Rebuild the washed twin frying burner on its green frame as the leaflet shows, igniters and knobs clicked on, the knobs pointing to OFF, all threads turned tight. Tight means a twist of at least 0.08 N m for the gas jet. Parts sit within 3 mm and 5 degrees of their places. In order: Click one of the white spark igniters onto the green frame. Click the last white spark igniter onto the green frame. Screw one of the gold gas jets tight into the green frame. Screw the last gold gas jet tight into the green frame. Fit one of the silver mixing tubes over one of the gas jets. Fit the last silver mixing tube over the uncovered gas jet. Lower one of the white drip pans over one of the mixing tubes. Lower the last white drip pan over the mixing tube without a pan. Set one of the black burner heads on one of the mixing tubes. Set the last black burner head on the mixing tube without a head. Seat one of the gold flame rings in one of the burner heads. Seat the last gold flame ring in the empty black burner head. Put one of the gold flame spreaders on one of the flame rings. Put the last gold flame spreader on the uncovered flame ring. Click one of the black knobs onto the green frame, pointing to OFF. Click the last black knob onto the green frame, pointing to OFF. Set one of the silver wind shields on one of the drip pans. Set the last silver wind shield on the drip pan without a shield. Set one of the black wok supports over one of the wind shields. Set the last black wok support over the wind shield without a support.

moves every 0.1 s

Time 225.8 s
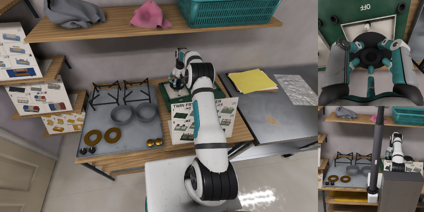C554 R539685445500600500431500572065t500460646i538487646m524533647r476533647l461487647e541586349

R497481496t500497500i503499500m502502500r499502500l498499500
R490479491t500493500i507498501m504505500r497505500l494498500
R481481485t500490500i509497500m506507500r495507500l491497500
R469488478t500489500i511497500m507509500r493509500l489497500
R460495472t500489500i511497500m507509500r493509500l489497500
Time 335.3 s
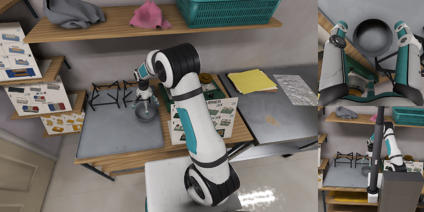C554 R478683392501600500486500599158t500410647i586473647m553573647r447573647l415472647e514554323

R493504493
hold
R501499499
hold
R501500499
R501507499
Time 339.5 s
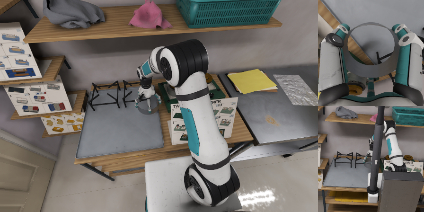C554 R485676394500600501479499598151t500416647i579474647m549567647r451567648l421474647e517550321

R535472531500491500500
R538481533499489500500
R540487533500489500500
R541490534500489499500m488484503r509487503l518507503
R541490536500489499500
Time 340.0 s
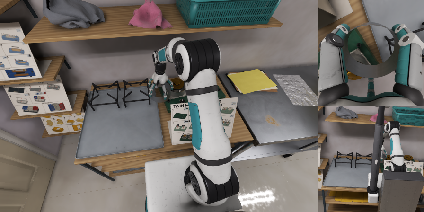C554 R506667412500600499459501591151t500416647i579474647m548567647r451567648l421474647e527552326

R539491538501488500500
R537491539501488500500
R533492542501489500500
R528494544501489500500
R522497542500490500500
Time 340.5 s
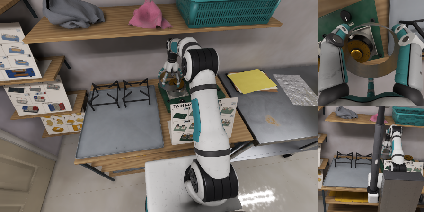C554 R523664436500600499440500580151t500416647i579475647m548567647r451567647l421474647e534565339

R516498539501492500500
R512499534501493499500
R508500526501494499500
R505501521501496500500
R503500513
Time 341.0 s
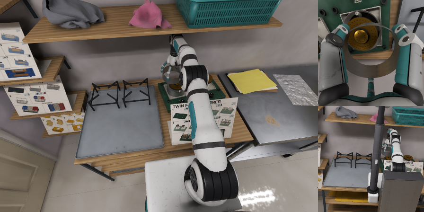C554 R528665452500600499431501573151t500416647i579475647m548567647r451567647l421474647e536590350

hold
hold
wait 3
Ri481506503m489484503r510488503l518508503
hold
hold
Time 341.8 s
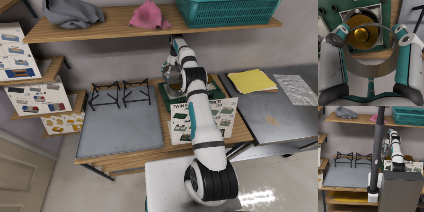C554 R528665452500600500431500573151t500416647i579474647m549567647r451567647l421475647e536592351

B500498500
B500491500
B500479500
B500467500
B499457499
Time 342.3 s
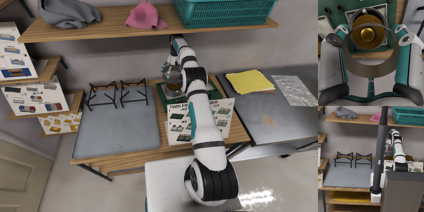C554 R530665453501600500431501573151t500416648i579474647m549567647r452568647l421475647e538592351

B499448499
R500498497 B500442500
B500439500
R500499498500499500500 B499438499
R500498498 B499439499
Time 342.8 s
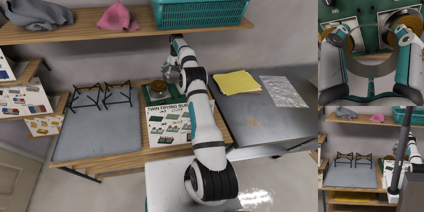C554 R528665452500600500431500572151t500416648i579474647m549567647r452568647l421475647e536592351

Rt499511502i481507503m488484503r508487503 B500443500
B500449500
B499458499
B499468499
R498498497 B500479500
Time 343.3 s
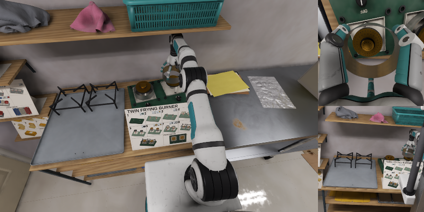C554 R528665452500600500431500572151t500417647i579475647m548568647r451568647l421475647e535592351

B500491500
hold
hold
hold
hold
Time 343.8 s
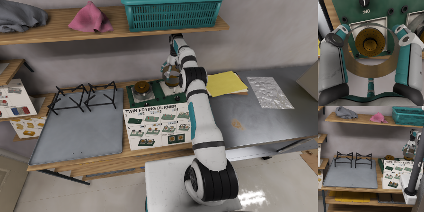C554 R528665452500600500431501572151t500417647i579475647m548568647r451568647l421475647e537592351

R502507499
R501515499
R501517499
R501513499
R501511498
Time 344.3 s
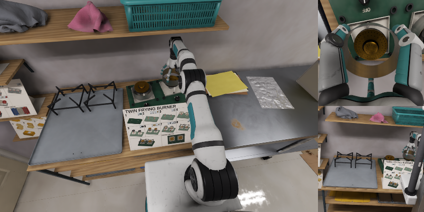C554 R528672453500600500431500572151t500417647i579475647m548568647r451568647l421475647e536596352

R501508498
R501503498t499511502m489483503r510488503
hold
hold
hold
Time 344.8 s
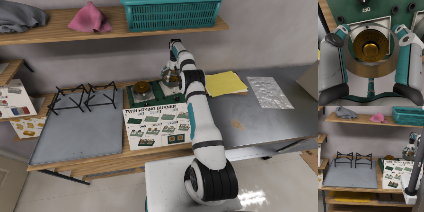C554 R528675452500600500431500572151t500417647i579475647m548568647r451568647l421475647e536596352

R501499498501500501500
R502501498
R502503497
R501507498
R501509498t499511502r509488503l519507503
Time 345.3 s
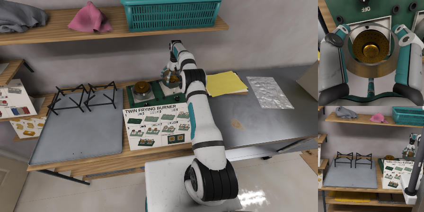C554 R528677452499600501431499572151t500417647i579475647m548568647r451568647l421475647e537596352

R501511498t499511502m488483503
R501511498t499511502
R501511498t499511502
R501511498t499511502
R501512498t499511502r509487503
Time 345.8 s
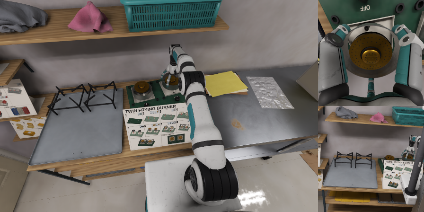C554 R528684452500600500431499572151t500417647i579475647m548568647r451568647l421475647e537599352

R501511499t499511502
R500511499t499511502i481507503
R500511498t499511502
R501510498t499511502
R501508499t499511503
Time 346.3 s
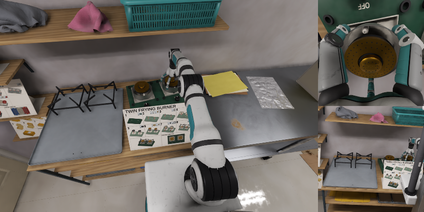C554 R528691452500600500431499572151t500417647i579475647m548568647r451568647l421475647e536603353

R501506498t499511503l519508504
R501504498t499511503
R501502498t498511502
Rt498511502
Rt498511502
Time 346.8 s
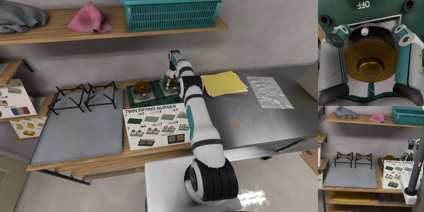C554 R528694452500600500431500572151t500417647i579476647m548568647r451568647l421476647e536605353

Rt498510502
Rt498510502
R501500499t499508502i486505503m491487503r507490503l515506503
R501499499t500503500i495502501m497496501r502497501l505502501
Rt500499500i501500500m500501500r500501500l499500500
hold
Rm500500501r500501500
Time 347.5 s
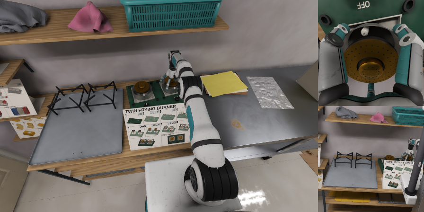C554 R528694452500600500431500572155t500415647i581475646m549570646r450570647l419475647e536606353

Rt500499501i500500501m500500501r499500501l500500501
Rt500497501i502499501m502502501r498502501l497499501
Rt500495500i506498500m503504500r498502500l496498500
Ri504498500m503503500
R501497498t500498499m502501500
R501492498r499501500l499499500
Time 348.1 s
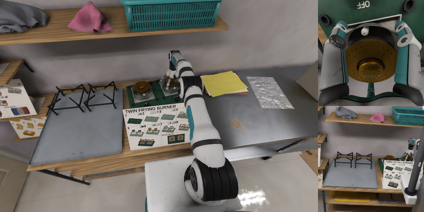C554 R528694452500600500431499572158t500410647i586473647m553574647r448572647l415473647e536605353

R501487498m500499500
R501484498
R501484498
R501489499
hold
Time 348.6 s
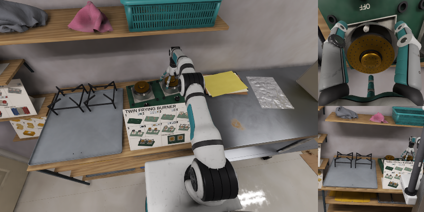C554 R528687453500600501431499572158t500410647i586473647m553573647r447573647l414472647e537601353

hold
hold
hold
Rt500495498i504498498m503504498r497503498l496498498
Rt500486491i513495492m508511492r492511492l487495492
Rt500478485i522492486m514518486r487518486l478493486
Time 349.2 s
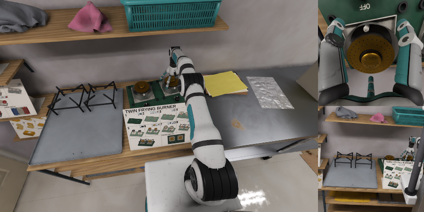C554 R528687453500600500431499572158t500402642i592470643m557579643r443579643l407470643e537601353

Rt500478483i523492484m514519484r486519484l477493484
Rr490514488
Rl492497493
Rm502503497r498503497
Rt500499499
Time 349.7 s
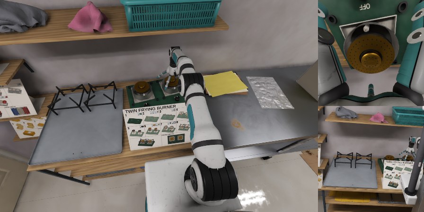C554 R528687453500600500431499572158t500383628i612463629m569595629r431595629l388463629e537601353

R499498497t500501501i499501501m499498502r501499501l501500501
R494493495t500505504i495502503m496495504r503496503l505502503
R488487493t500509507i491503505m494492506r506492505l509503505
R481481490t500511508i489504507m493490507r507491507l511504507
R474477487499500499500t500511508i489504507m493491507r507491507l511503507
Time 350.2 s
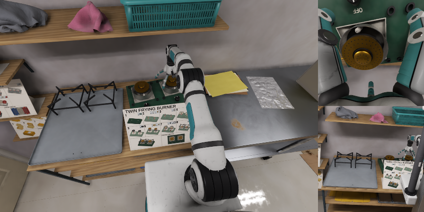C554 R521681449500600500431499572158t500393635i602467635m563586636r437587635l397467635e534594351

R466475485t500511508i489504508m493491508r507491508l511503508
R460477483t500510507i489503508m493491508r507490508l511504508
R457484481t500509506i490503507m494491507r507491507l511504507
R458493481t500509506i489503506m493491505r507491506l511504506
R465500484t500508504i489504504m493490503r506491504l511504504
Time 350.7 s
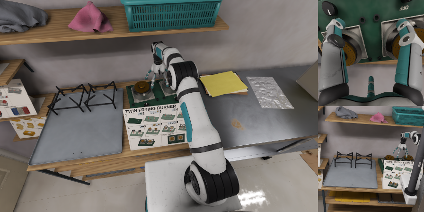C554 R499673441501600500431501572158t500407645i587472645m553574646r447574645l413472645e524582346

R474502488t500508502i495502502m497496501r505492502l509503502
R487501493t500507501i497501501m499498501
R497499497t500502499i499500500m499498500r500499500l501500500
Rt500497500i492503502m494492502r503495502l506502502
Rt500498500i499500500m499499500r500501500l500499500
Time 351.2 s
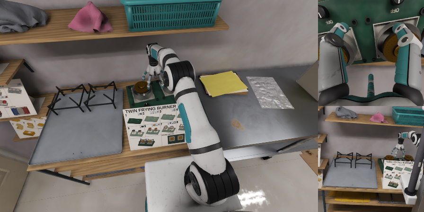C554 R493674438501600500431501572152t500412646i580474647m548566647r451567647l422475647e520581344

Rt500501501i499500500m499500500r501500500l501500500
Rt500507501i495501501m497496501r504496501l505502501 B500503500
Rt500502500i501500499m501501499r499501499l498500499 B500509500
Rt500502500i498501500m499499500r501498500l501501500 B500515500
Rt500499499i503499499m503503499r497503499l496499499 B500520500
